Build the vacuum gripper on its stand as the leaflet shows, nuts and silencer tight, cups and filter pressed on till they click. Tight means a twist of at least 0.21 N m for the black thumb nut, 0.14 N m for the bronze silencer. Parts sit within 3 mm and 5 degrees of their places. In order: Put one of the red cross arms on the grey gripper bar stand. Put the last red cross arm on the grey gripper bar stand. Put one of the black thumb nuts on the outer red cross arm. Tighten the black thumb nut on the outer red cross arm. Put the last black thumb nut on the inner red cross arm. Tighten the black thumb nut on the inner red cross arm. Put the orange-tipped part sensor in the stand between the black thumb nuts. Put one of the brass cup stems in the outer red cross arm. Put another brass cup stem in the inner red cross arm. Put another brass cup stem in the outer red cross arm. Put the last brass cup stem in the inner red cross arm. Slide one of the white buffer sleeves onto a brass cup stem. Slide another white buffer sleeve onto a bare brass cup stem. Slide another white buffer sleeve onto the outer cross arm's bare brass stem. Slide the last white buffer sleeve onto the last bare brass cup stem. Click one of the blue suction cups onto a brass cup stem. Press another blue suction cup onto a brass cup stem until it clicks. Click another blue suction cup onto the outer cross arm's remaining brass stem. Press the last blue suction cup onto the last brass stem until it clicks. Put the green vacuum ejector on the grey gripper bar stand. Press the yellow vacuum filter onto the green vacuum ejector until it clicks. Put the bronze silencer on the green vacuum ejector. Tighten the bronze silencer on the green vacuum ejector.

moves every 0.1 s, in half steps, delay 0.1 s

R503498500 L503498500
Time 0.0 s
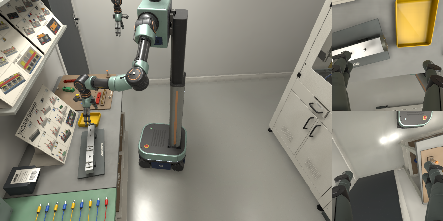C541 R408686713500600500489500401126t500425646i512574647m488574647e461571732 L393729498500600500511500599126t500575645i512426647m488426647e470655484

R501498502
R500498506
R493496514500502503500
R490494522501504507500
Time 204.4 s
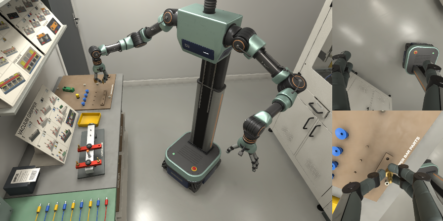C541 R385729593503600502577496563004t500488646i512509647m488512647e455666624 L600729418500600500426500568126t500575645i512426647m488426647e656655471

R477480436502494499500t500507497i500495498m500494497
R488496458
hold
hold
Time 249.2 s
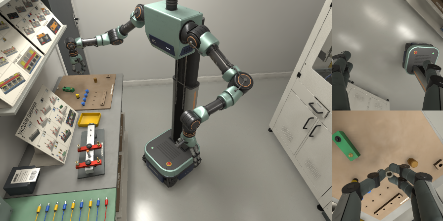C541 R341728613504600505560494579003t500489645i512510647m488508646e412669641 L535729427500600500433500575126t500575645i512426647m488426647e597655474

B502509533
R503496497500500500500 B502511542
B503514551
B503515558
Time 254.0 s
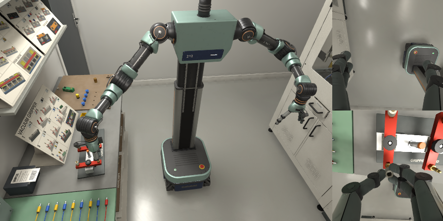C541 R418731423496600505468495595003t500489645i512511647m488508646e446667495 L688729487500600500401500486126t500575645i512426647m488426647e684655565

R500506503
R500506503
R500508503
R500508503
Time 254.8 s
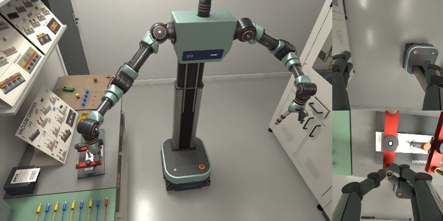C541 R418736423496600505468494595003t500489645i512511647m488508646e447667494 L688729487500600500401500486126t500575645i512426647m488426647e684655565

R500506503
R500504503
hold
hold
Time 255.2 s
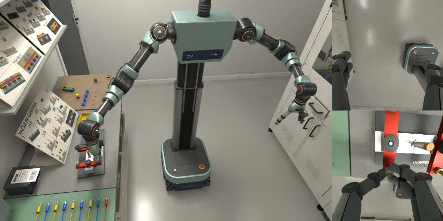C541 R418737423496600505468494595003t500489645i512510647m488508646e448667494 L688729487500600500401500486126t500575645i512426647m488426647e684655565

Ri500492497m500495498
hold
Rt500504498i500496498m500498499
Rt500501500i500500501m500499500
Rt500498500i500502500m500502500
Rt500497500i500503500m500503500
Rt500496499i500504499m500504499
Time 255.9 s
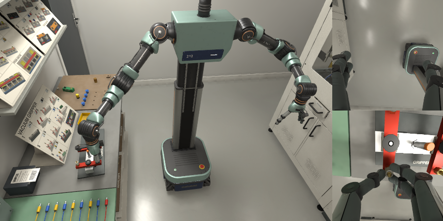C541 R418737423496600505468494595006t500487645i512512647m488509647e448668494 L688729487500600500401500486126t500575645i512426647m488426647e684655565

Rt500493500i500507500m500510500
Ri500506500
Ri500504500
hold
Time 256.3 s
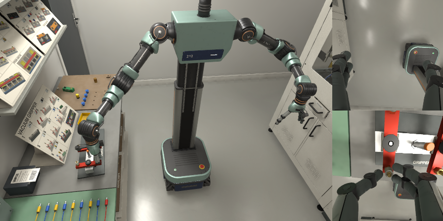C541 R418737423496600505468494595020t500481645i512518647m488517646e448667494 L688729487500600500401500486126t500575645i512426647m488426647e684655565

Rm500501500
R500488503500494500500t500499500i500501500m500501500
R500470503503482500500
R504462505503464500500t500499500
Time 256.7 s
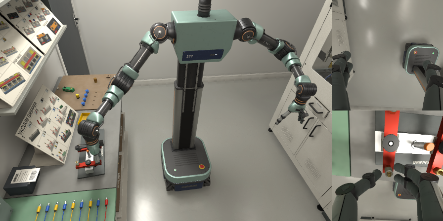C541 R418734423496600505463494592023t500480645i512519647m488520646e447667494 L688729487500600500401500486126t500575645i512426647m488426647e684655565

R511466509503444500500
R516474518504430502500
R520482523504426502500
R524490524504426502500
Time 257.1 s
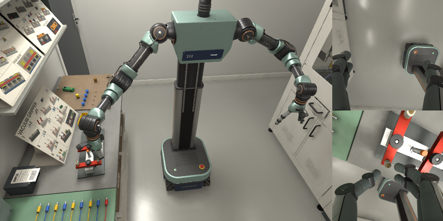C541 R421729425492600505424491565023t500479645i512520647m488520646e444669500 L688729487500600500401500486126t500575645i512426647m488426647e684655565

R526496525503428503500
R525498523503426503500
R524498524503426503500
R525498526503426503500
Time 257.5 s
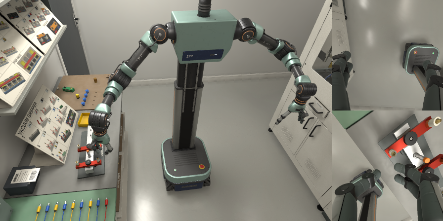C541 R426728430487599501402487516023t500479645i512520647m488520646e441671509 L688729487500600500401500486126t500575645i512426647m488426647e684655565

R525500526501426504500
R524500524501428504500
R524498524500428503500
R517498520500444503500
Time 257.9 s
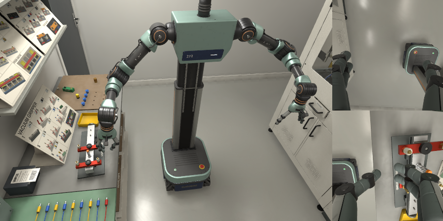C541 R431728435485599494409484462023t500479645i512520647m488520646e436670518 L688729487500600500401500486126t500575645i512426647m488426647e684655565

R509500511500474500500
hold
hold
R498498501
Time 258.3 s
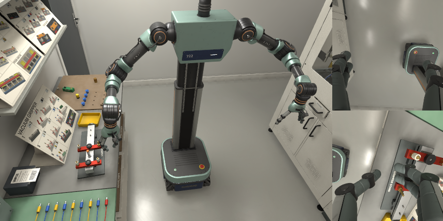C541 R433728436485599492414483452023t500479645i512520647m488520646e435670520 L688729487500600500401500486126t500575645i512426647m488426647e684655564

B498498499
B493494494
B486488488
B478482482
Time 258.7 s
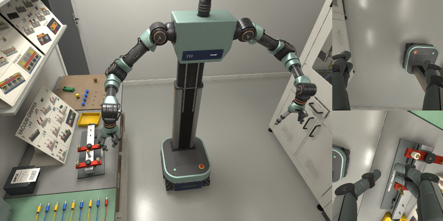C541 R429728440485599493413483453023t500479645i512520647m488520646e431669525 L685730486499600500401499488126t500575645i512426647m488426647e681654565

B470475476
B463470471
B459466467
B454463463
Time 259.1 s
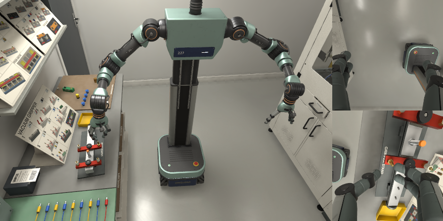C541 R404728465485599494410484461023t500479645i512520647m488520646e414669548 L664729489500600500400500496126t500575645i512426647m488426647e667654567

B450460460
B447457457
B447457457
B445456456
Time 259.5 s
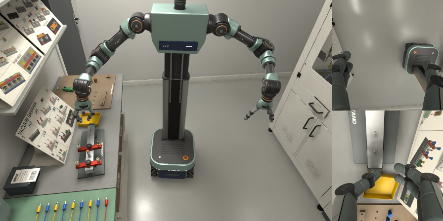C541 R373728503484599496405484472023t500479645i512520647m488520646e393669585 L634729496500600500400500509126t500575645i512426647m488426647e646654573

B445457456
B448459458
B454462462
B457465465
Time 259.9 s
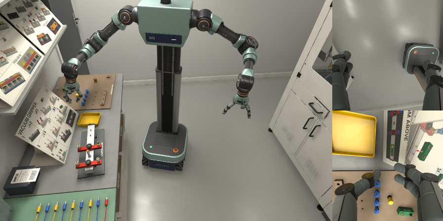C541 R349728542484599497403484483023t500479645i512520647m488520646e377669624 L607728505500600500402500520126t500575645i512426647m488426647e626655581

B462469469
B469475474
B475479479
B483486486
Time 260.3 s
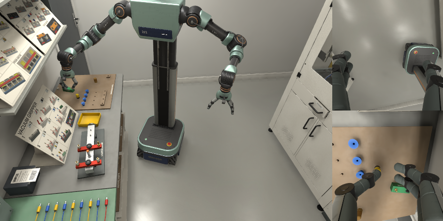C541 R333728573484599499402484492023t500479645i512520647m488520646e370669650 L587729514500600500404500528126t500575645i512426647m488426647e614655587

B491492492
hold
hold
hold
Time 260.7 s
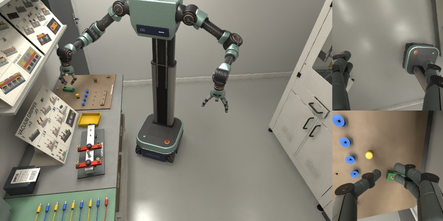C541 R330728581484599499402484494023t500479645i512520647m488520646e369669655 L583729516500600500405500530126t500575645i512426647m488426647e612655588

hold
hold
hold
hold
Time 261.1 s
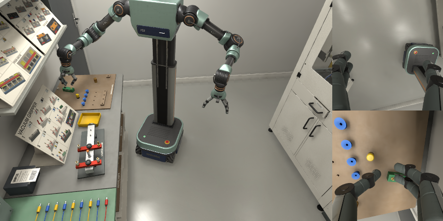C541 R331728580484599499402484493023t500479645i512520647m488520646e368669655 L583729516500600500405500530126t500575645i512426647m488426647e613655588

hold
hold
hold
R479498518500496500500t500502500i500498500m500499500
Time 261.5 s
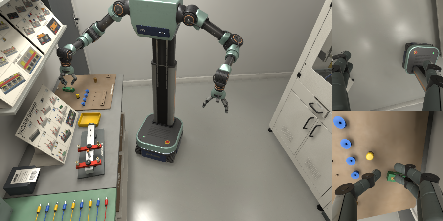C541 R331728580484599499402484493023t500479645i512520647m488520646e368669655 L583729516500600500405500530126t500575645i512426647m488426647e612655588

R453500535500492500500t500505499i500496499m500497499
R428500551500488500500t500502500i500499500m500499500
R416502559499486498500t500504499i500496499m500496499
R409502565499486498500t500499500i500501500m500500501
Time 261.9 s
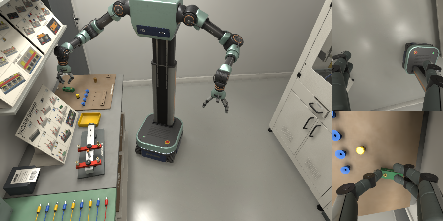C541 R317729589484599498402484486018t500482645i512517646m488518646e363660660 L583729516500600500405500530126t500575645i512426647m488426647e612655588

R410502564499486498500
R415508560500486500500t500498501
R419522556500484500500
R444554540500486500500
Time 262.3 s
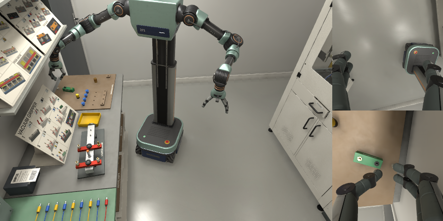C541 R298732602486599496404485475020t500481645i512518646m488518647e360655660 L583729516500600500405500530126t500575645i512426647m488426647e612655588

R470584523498488501500
R491588508501492502500
R500570503
R503538500
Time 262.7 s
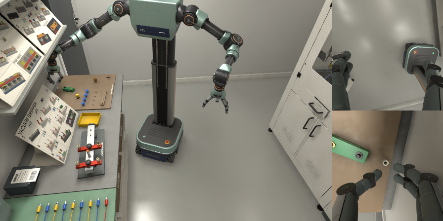C541 R294747604487599496406486470020t500481646i512518646m488518647e364665649 L583729516500600500405500530126t500575645i512426647m488426647e612655588

hold
hold
hold
R501522502498500501500
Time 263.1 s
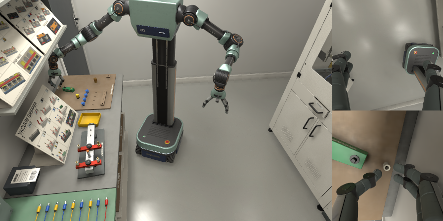C541 R294750605486599496406485469020t500481646i512518646m488518647e365666648 L583729516500600500405500530126t500575645i512426647m488426647e612655588

R502540499t500505500i500497501m500495500
R503536497t500506500i500496501m500494500
R502516499i500495500
Rt500506500i500494500m500494500
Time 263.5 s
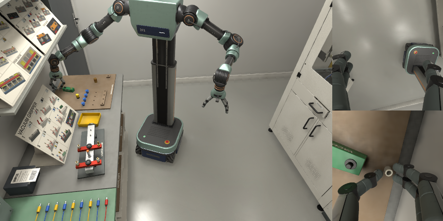C541 R294756604485599495406485470011t500486646i512515647m488514647e366668643 L583729516500600500405500530126t500575645i512426647m488426647e612655588

Rt500505500i500494500m500494500
Rt500505500i500494500m500494500
R500502503t500502499i500498499m500498499
Rt500505497i500496497m500496497
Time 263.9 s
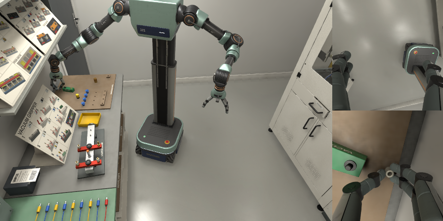C541 R294756604485599495406485470005t500489646i512512648m488510648e366668643 L583729516500600500405500530126t500575645i512426647m488426647e612655588

Rt500508496i500494496m500494496
Ri500493497m500493497
hold
R500496503m500494498
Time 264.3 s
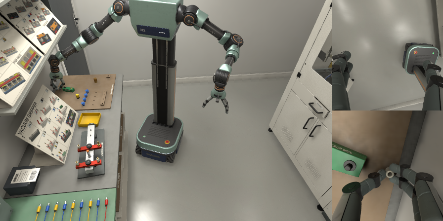C541 R294757604485599495406485470003t500490645i512511646m488510646e366668643 L583729516500600500405500530126t500575645i512426647m488426647e612655588

R498476501500502500500
R498450501500508500500
R503422503500524500500
R510406499500542500500
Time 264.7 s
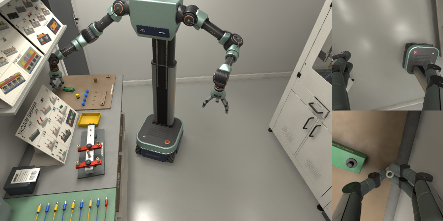C541 R294750604485599496405485474003t500490645i512511646m488510646e364665650 L583729516500600500405500530126t500575645i512426647m488426647e612655588

R529404491499550498500
R547420484499548498500
R551440483499540498500
R545460485499530498500
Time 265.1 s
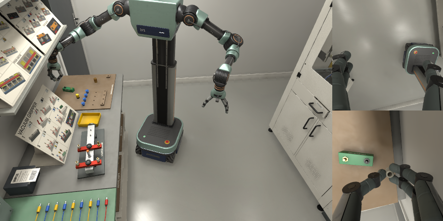C541 R301732602484599501402484507003t500490645i512511646m488510646e360655661 L583729516500600500405500530126t500575645i512426647m488426647e612655588

R528480492500518500500
R510492499
hold
R500498503500500497500
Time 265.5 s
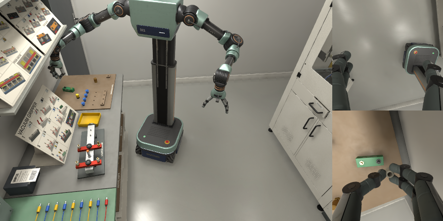C541 R305728600484599503403484518003t500490645i512511646m488510646e360653662 L583729516500600500405500530126t500575645i512426647m488426647e612655588

hold
hold
hold
B503504502
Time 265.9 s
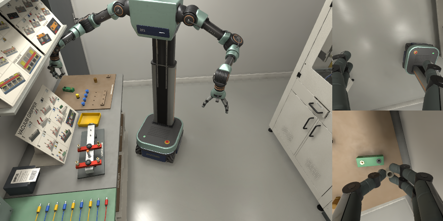C541 R305728600485599503403485518003t500490645i512511646m488510646e360654662 L583729516500600500405500530126t500575645i512426647m488426647e612655588

B508510507
B514518512
B519526517
B524533521
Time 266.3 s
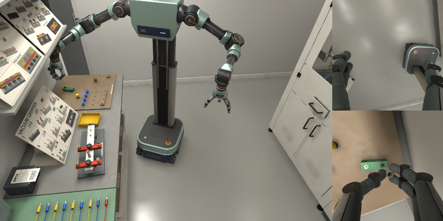C541 R309728591486599502402486516003t500490645i512511646m488510646e364654650 L589728514500600500404500528126t500575645i512426647m488426647e619655585

B529539524
B533544528
B536549531
B537552533
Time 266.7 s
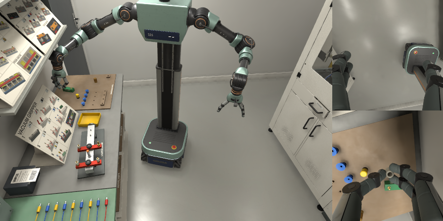C541 R330728555485599501401485507003t500490645i512511646m488510646e378654622 L616729502500600500402500519126t500575645i512426647m488426647e637655577

B540555536
B541557537
B541558537
B540557536
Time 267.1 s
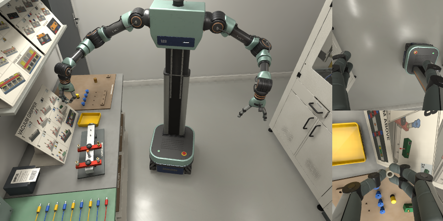C541 R359728514485599500401485497003t500490645i512511646m488510646e399654586 L649729493500600500400500509126t500575645i512426647m488426647e662655570

R503496503498500501500 B540555536
B538552534
B535548531
B532544528
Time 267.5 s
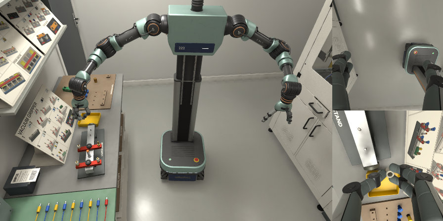C541 R391728479485599498402484487003t500490645i512511646m488509646e422653555 L681730487500600500400500498126t500575645i512426647m488426647e685654566

B529540525
R497500505 B525534522
B519526517
B514518512
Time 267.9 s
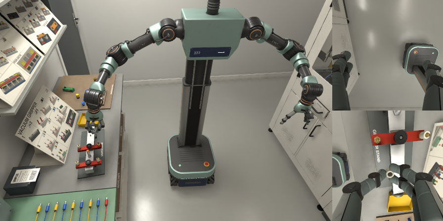C541 R411728460485599497403484481003t500490645i512511646m488509646e439653536 L701730486500600500400500492126t500575645i512426647m488426647e701654564

B509511508
hold
hold
hold
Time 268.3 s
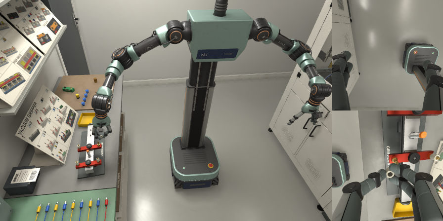C541 R417728454485599497403485479003t500490645i512511646m488509646e443653532 L706729486500600500400500490126t500575645i512426647m488426647e705654564

hold
hold
hold
hold
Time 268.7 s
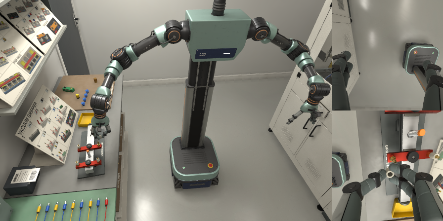C541 R417728454485599497403485479003t500490645i512511646m488509646e443654532 L706729486500600500400500490126t500575645i512426647m488426647e704655564

hold
hold
R489500496499500496500
R480504489499500493500
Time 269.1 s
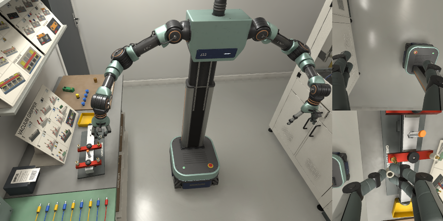C541 R416728454486599496403486479003t500490645i512511646m488509646e443654532 L706729486500600500400500490126t500575645i512426647m488426647e704655564

R477510485501500492500
R482512489500500494500
R490508495500500497500
hold
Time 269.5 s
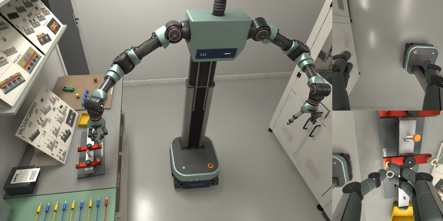C541 R413731451491600497403491479003t500490645i512511646m488509646e447658526 L706729485500600500400500490126t500575645i512426647m488426647e704655564

hold
hold
hold
hold
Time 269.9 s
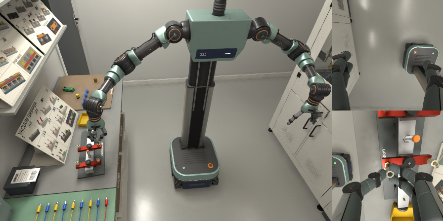C541 R413730451491600497403490479003t500490645i512511646m488509646e447658526 L706729486500600500400500490126t500575645i512426647m488426647e704655564

hold
R501500502
R501498502
hold
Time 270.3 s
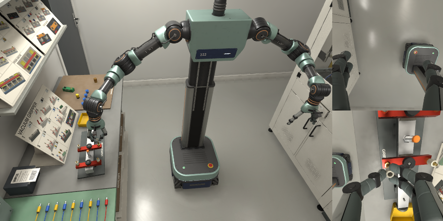C541 R413731451491600497403490479003t500490645i512511646m488509646e447659526 L706729486500600500400500490126t500575645i512426647m488426647e704655564

hold
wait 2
R501502502502500499500
hold
R501502502502500499500
